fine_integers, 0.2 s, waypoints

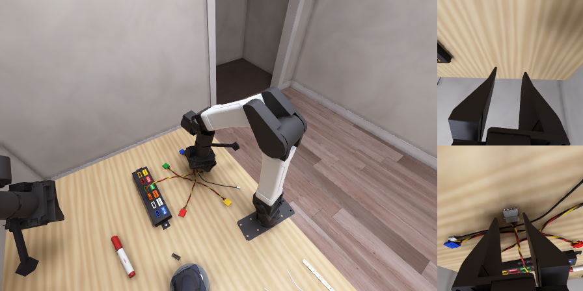R 331 -207 826, 2 25 -97, -100 6 -1, 36. L 291 267 930, 46 -7 -88, 18 98 2, 38. Camera -90 -37 1444, 60 -31 -74, -47 -88 0
33062,-20705,82587,-20095,21414,2521,3573,29131,26681,93028,2465,26442,-364,3751

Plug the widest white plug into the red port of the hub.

33015,-20751,81805,-19914,21343,2694,3573,29120,26660,93016,2476,26441,-370,3740
